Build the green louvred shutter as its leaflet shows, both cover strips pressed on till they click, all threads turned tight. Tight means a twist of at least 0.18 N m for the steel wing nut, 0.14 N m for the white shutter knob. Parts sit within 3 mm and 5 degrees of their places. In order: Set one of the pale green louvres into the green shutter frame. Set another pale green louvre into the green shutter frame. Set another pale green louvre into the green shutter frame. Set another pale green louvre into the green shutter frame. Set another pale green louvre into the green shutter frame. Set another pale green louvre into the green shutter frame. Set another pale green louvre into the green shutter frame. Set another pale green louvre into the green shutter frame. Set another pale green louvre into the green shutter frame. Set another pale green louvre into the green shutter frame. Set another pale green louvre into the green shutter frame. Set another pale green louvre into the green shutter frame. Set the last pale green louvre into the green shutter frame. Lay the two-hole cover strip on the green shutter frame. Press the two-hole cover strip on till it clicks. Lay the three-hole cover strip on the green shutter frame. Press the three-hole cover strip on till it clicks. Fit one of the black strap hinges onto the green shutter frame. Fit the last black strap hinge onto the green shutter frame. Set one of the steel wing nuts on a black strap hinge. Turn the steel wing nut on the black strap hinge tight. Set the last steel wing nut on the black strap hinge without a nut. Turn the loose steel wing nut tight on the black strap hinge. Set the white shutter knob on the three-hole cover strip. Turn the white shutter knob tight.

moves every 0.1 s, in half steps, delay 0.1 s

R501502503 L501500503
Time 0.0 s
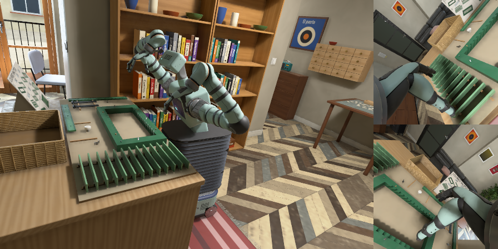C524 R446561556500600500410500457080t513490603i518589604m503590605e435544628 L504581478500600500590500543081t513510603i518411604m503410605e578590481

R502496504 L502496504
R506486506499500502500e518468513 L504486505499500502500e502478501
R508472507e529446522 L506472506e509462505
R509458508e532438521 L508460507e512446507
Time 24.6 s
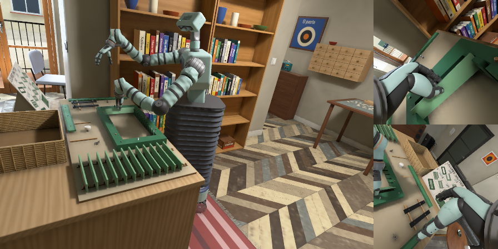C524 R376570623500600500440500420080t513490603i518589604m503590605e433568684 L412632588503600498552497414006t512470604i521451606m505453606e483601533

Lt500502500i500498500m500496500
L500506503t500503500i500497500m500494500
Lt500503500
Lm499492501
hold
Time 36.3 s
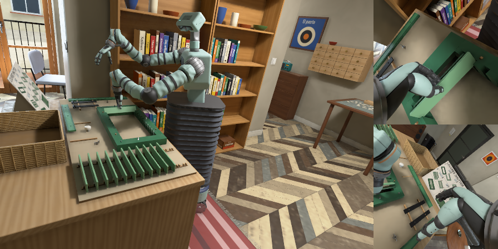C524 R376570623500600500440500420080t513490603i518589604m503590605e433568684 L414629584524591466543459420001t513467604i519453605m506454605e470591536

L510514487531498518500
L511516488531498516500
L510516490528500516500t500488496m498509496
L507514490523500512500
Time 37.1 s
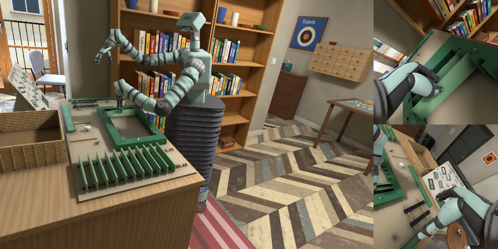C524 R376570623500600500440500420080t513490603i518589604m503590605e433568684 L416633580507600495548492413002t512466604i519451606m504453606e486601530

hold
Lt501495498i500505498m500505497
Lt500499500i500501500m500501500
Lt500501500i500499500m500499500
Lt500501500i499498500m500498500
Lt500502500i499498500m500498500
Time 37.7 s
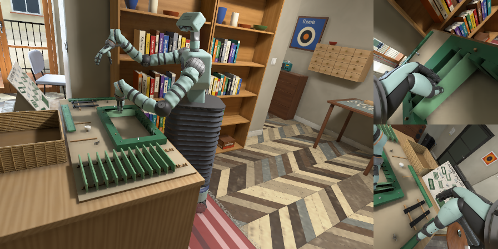C524 R376570623500600500440500420080t513490603i518589604m503590605e433568684 L416633580507600495548493413005t512468604i520450606m504451607e487602530

Lt500502500i500497500m500497500
Lt500503500m499496500
Li500500499
Lm499495500
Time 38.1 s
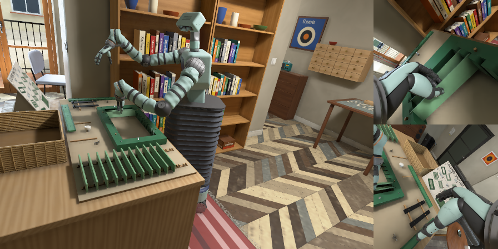C524 R376570623500600500440500420080t513490603i518589604m503590605e433568684 L416633580507600496548493413010t512471604i519447606m504451606e487602530

Li500501500
L497492508t500499500m500494501
L492474517
L496452512m500494502
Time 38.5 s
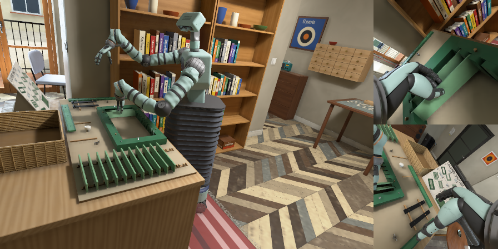C524 R376570623500600500440500420080t513490603i518589604m503590605e433568684 L415631581507600496548493413011t512472604i519448606m503448605e485600530

L506436492500494500500t500501500m501500500e487468480
L523444460500484500500m501503499e516472462
L543470422499474502500t501501500m502503499e556480442
L553488400500468503500t501501500m501502499e582484437
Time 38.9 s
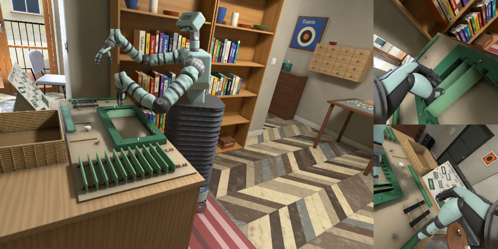C524 R376570623500600500440500420080t513490603i518589604m503590605e433568684 L418619576507600496556493417012t512472604i519448606m504447606e490595522

L555492394500464503500e593480442
L553492395499464502500m500501500e594476451
L555492396499464502500e594474458
L555494396500464500500e592472467
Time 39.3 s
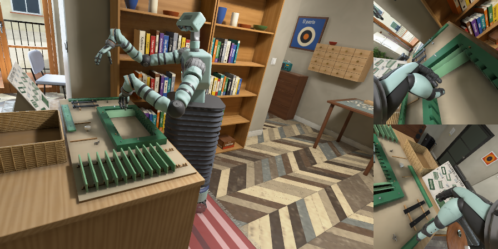C524 R376570623500600500440500420080t513490603i518589604m503590605e433568684 L430617552505600498576495435012t513473604i519448606m505448605e513591510

L555494396500464500500e591472475
L555492396499464502500e588474486
L555492396498464503500e582478494
L555494394499464502500e576482499
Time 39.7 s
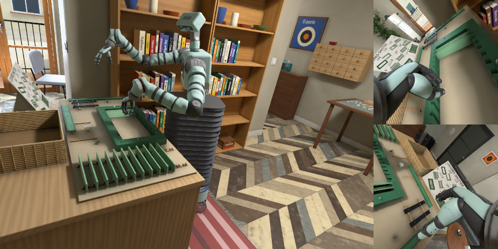C524 R376570623500600500440500420080t513490603i518589604m503590605e433568684 L442615529503600500591497458012t513473604i519448606m505448605e533587508

L555494394499464502500e566486505
L553492395497464500500e560488507
L556492395497464500500e551488508
L559496397499462502500e547492510
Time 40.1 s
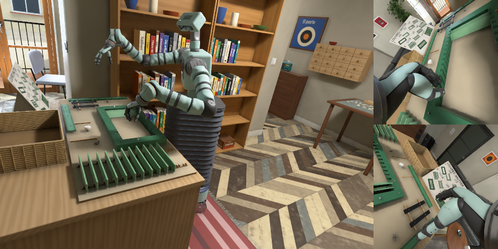C524 R376570623500600500440500420080t513490603i518589604m503590605e433568684 L452613508502600501598498481012t513473604i519448606m505448605e544586509

L566498402499460502500e546494515
L577502410497460500500e550498520
L589508421497458500500
L601516435497458500500
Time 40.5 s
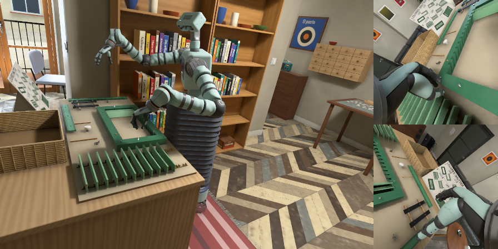C524 R376570623500600500440500420080t513490603i518589604m503590605e433568684 L468612485500600501599500514012t513473604i519448606m505448605e559586515

L608520449498458499500
L604524461498460499500e557510548
L598530469498464499500e547514548
L574534478500474497500e530516537
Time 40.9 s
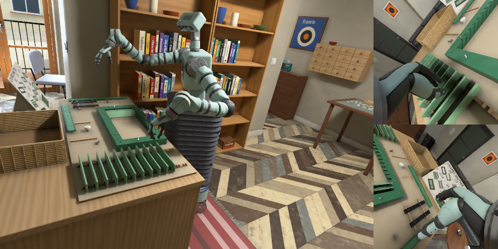C524 R376570623500600500440500420080t513490603i518589604m503590605e433568684 L491616474499600500590501543012t513473604i519448606m505448605e572589526

L538538489500486497500e510516523
L515530496
hold
hold
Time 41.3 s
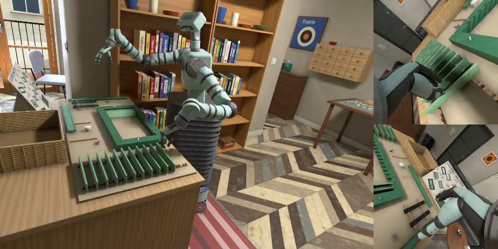C524 R376570623500600500440500420080t513490603i518589604m503590605e433567684 L498623471500600500586500552012t513473604i519448606m505448605e573592529

hold
L500516500t500504500i501497500m500496500
L500530500
L500534500499500502500m500497500
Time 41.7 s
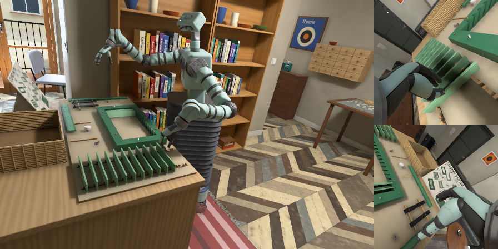C524 R376570623500600500440500420080t513490603i518589604m503590605e433568684 L498625471500600500586500551015t513475604i520447606m505446605e572593530

L502534501
L500530503
L502524504
L500514503
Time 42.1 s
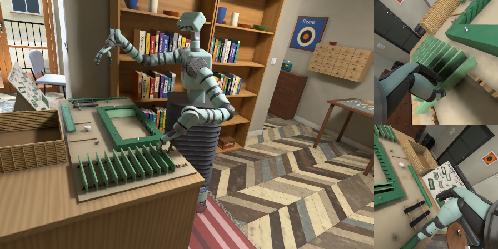C524 R376570623500600500440500420080t513490603i518589604m503590605e433567684 L498632471500600500586500551019t513477604i520445606m505445605e571597532

L502504501
hold
hold
Lt500497500i500504500m500503500
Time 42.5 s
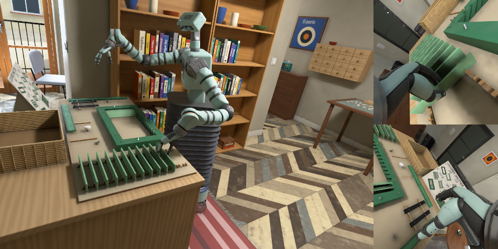C524 R376570623500600500440500420080t513490603i518589604m503590605e433567684 L498633471500600500586500551019t513477604i520445606m505445605e571597533

Lt500495500i500506500m500505500
Li500507500m500505500
Lt500496500i500507500m500505500
Lt500496500i500507500m500505500
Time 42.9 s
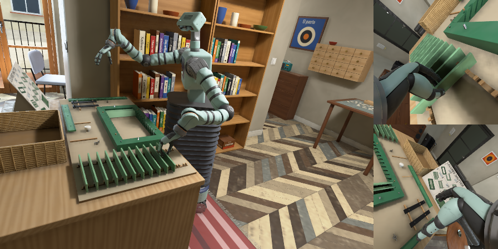C524 R376570623500600500440500420080t513490603i518589604m503590605e433567684 L498633471500600500586500551009t513472604i521451606m505449605e571597533

Lt500496500i499506499m500505500
Li499503499m500506500
Lt500498500i499504499m500501500
Lt501493497i499506498m500502498
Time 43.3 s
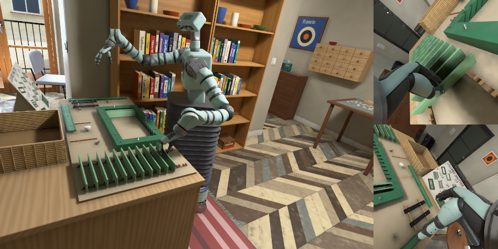C524 R376570623500600500440500420080t513490603i518589604m503590605e433567684 L498633471500600500586500551003t513471605i520455606m505455606e571597532

Lt501488496i498508497m500504497
L502498501t501485495i497509497m500505497
L502478501t501486495
L500454503i497510496
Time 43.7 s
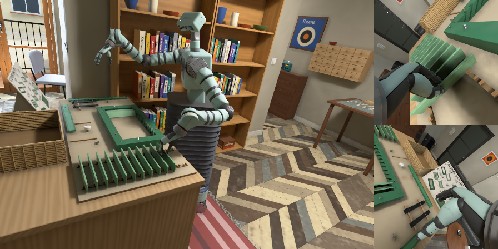C524 R376570623500600500440500420080t513490603i518589604m503590605e433568684 L498632471500600500586500552001t513469604i520455606m506455605e571596532

L498436503e509464474
L488430506500506500500m499505497e504460468
L454442518500518500500i498508497m499506497e485464456
L417460531501530498500e458474446
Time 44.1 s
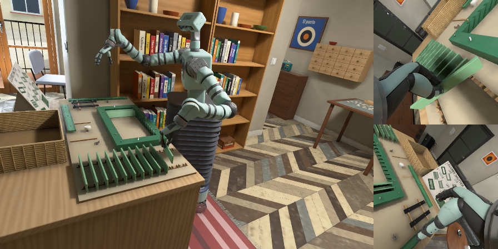C524 R376570623500600500440500420080t513490603i518589604m503590605e433568684 L495618472500600499588500548001t511469604i520457606m506454605e571588525

L398474539501538498500
L394482545500542500500
L398488559498542496500
L407492575497540490500
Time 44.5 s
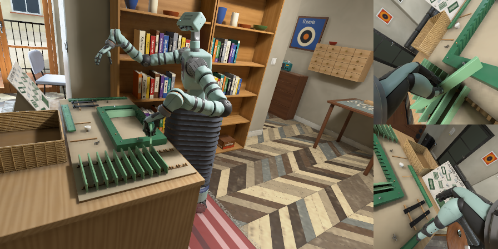C524 R376570623500600500440500420080t513490603i518589604m503590605e433568684 L472613481502600499598498521001t511469604i520457606m505454605e558584513

L420498590495538486500t504487495e433474460
L433504600494538485500e434474465
L440508607492536484500e428468466
L445510611492534481500e418466469
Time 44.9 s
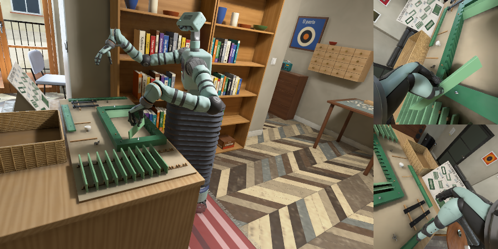C524 R376570623500600500440500420080t513490603i518589604m503590605e433568684 L455613501512599492599487492001t512469604i520456606m505454605e542578505

L448510613492534481500e404468475
L449510612492534481500e391478486
L447510610492534481500e378498499
L446510612493534480500e369514515
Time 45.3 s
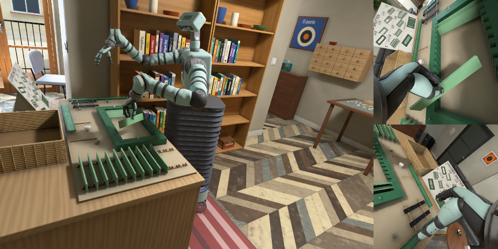C524 R376570623500600500440500420080t513490603i518589604m503590605e433568684 L444615525525595480590470469001t512469604i520456606m505454605e519574502

L447510615493534480500e367522531
L447508615492536481500e368522546
L448510613493536482500e370518560
L448510613492534481500e374512571
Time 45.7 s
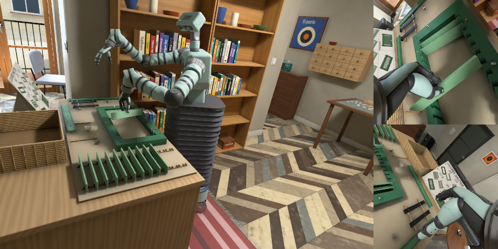C524 R376570623500600500440500420080t513490603i518589604m503590605e433568684 L432617549532588465573454450001t512469604i520456606m505454605e490579512

L449510612492534481500e381504583
L450510610492534481500e392500594
L455512601492530484500
L463516587494526488500
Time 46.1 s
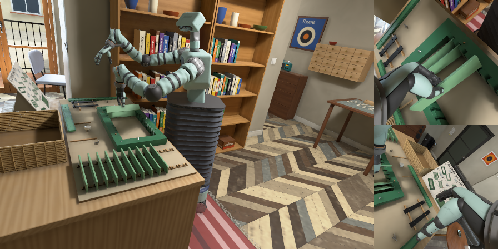C524 R376570623500600500440500420080t513490603i518589604m503590605e433568684 L420619572535580450549440437001t512469604i520456606m505454605e466580532

L476526555498516493500
L490532523500508497500
L499522504
hold
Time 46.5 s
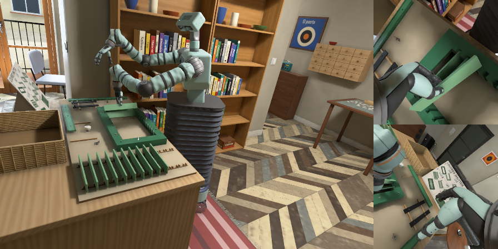C524 R376570623500600500440500420080t513490603i518589604m503590605e433568684 L415624582534576444538435434001t512469604i520456606m505454605e461582541

L503502500
hold
hold
L502502501500496503500
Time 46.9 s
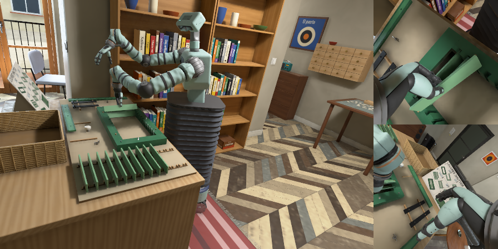C524 R376570623500600500440500420080t513490603i518589604m503590605e433568684 L415624582533576445539436434001t512469604i520456606m505454605e461582541

L502500501501494506500
L503500500502494507500
L503500500502494507500
L502500501502494504500
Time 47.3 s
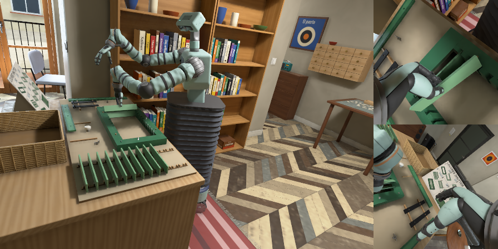C524 R376570623500600500440500420080t513490603i518589604m503590605e433568684 L415624582532578447544438435001t512469604i520456606m505454605e462583539

L502502501502494504500
L502502501502494507500
L503500502501494506500
hold
